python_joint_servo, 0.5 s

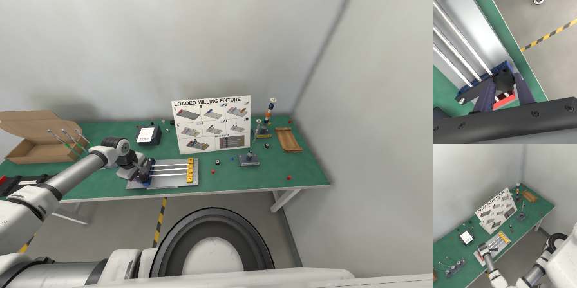R joints -96 99 108 110 88 71 97, 574 322 86, 0 0 -100, -95 33 0, 34. Torso joints 664. Base. Head -3 50. Camera 247 -4 691, 64 -3 -77, -5 -100 0
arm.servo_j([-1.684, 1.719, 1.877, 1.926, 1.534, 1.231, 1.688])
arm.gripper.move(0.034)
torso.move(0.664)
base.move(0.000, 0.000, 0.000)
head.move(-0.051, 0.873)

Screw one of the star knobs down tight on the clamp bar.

arm.servo_j([-1.683, 1.711, 1.872, 1.922, 1.537, 1.240, 2.796])
arm.gripper.move(0.024)
